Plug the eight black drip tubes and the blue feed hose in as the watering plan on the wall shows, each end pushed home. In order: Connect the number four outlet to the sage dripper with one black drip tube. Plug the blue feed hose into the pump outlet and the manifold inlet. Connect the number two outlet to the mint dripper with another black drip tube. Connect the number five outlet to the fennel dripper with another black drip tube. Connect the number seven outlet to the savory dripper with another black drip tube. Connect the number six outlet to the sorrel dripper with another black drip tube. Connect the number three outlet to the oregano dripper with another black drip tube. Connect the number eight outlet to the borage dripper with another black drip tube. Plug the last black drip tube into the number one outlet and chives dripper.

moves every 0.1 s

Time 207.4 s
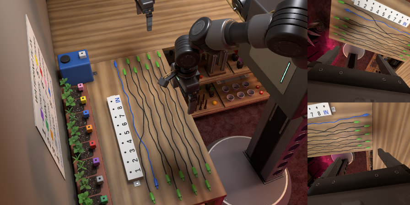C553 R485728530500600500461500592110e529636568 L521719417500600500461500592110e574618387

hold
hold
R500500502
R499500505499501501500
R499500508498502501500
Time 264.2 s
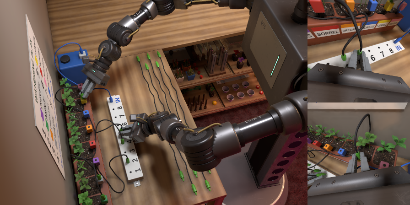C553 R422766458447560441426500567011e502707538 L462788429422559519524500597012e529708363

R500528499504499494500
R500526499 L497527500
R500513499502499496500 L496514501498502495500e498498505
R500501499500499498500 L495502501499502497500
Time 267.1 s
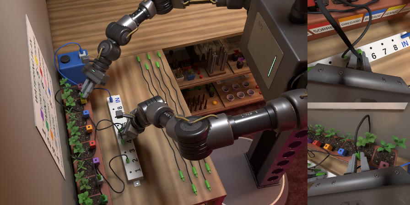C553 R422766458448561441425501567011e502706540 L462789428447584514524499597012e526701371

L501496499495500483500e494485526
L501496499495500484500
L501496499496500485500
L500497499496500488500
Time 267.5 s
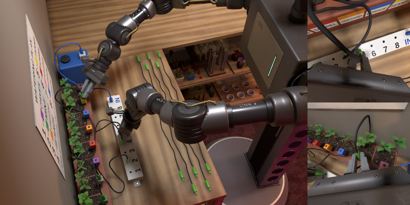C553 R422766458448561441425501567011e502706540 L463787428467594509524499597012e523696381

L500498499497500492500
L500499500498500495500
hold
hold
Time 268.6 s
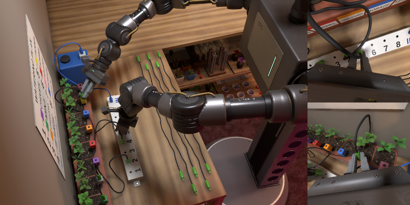C553 R422766458448561441425501567011e502706540 L463786428476597506524500597011e523696387

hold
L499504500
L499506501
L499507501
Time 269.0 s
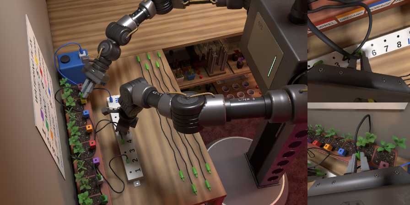C553 R422766458448561441425501567011e502706540 L463788428476597506524500597011e523696388

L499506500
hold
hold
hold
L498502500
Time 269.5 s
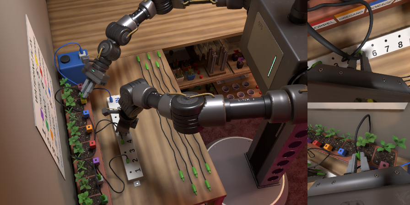C553 R422766458448561441425501567011e502706540 L463789428476597506524500597011e523697388

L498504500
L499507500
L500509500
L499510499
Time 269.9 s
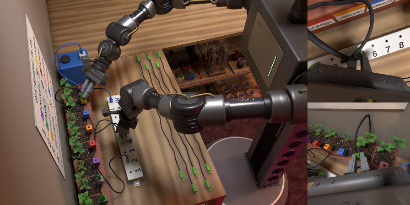C553 R422766458448561441425500567011e502706540 L463790428475597506524500597011e523699389

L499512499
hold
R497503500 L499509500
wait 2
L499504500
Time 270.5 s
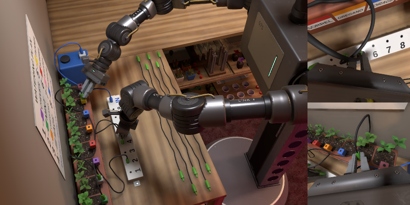C553 R422766458447561441426500567011e502706540 L463791428475597506524500597011e523700389

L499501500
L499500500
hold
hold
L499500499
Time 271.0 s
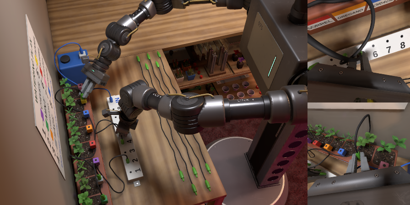C553 R422766458448561441425501567011e502706540 L463791428476597506524500597011e523699389

L499500499501500500510
L499500499500500500508
hold
hold
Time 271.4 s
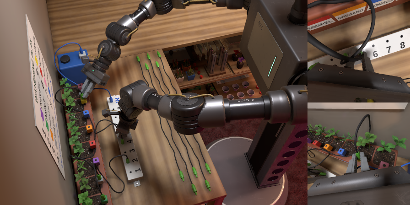C553 R422766458448561441425501567011e502706540 L463791428476597506524500597020e523699389

L499501500501500501500
L498499500502500507500
L498498499504500513500
L497497500505500516500e503500465
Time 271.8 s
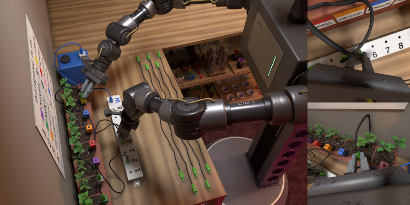C553 R422766458448561441425501566011e502706540 L462791428469595507524500597019e523699382

L497497500506500517500
L497497501505501518500
L498499501505501518500
L498499501505500517500
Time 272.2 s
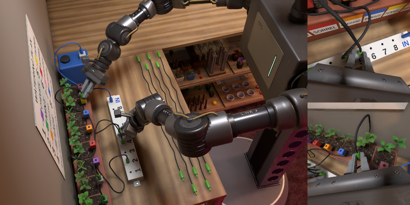C553 R422766458448561441425501567011e502706540 L461789429444582514525500597019e526702370

L498500500505500517500e506511482
L498500500505500516500
L499501500505501514500
L499501499503500510500
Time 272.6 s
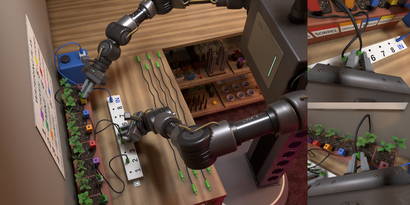C553 R422766458448561441425501567011e502706540 L461789429428567519525500597019e528706363

L499501499502500506500
hold
hold
hold
L499501500500500500481
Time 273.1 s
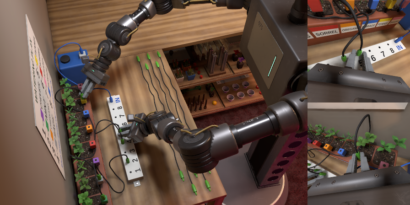C553 R422766458448561441425501567011e502706540 L461789429424562520525499597019e529708362

hold
hold
hold
hold
hold
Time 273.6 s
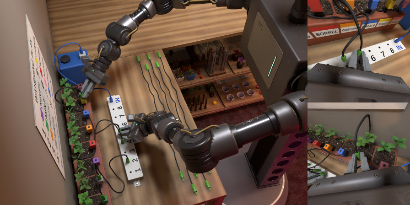C553 R422766458448561441425501567011e502706540 L461789429424562520525499597012e529708362

L499509500500500499500
L499517500499500498500
L499524499499500497500e500510509
L499527500498501495500e500510510
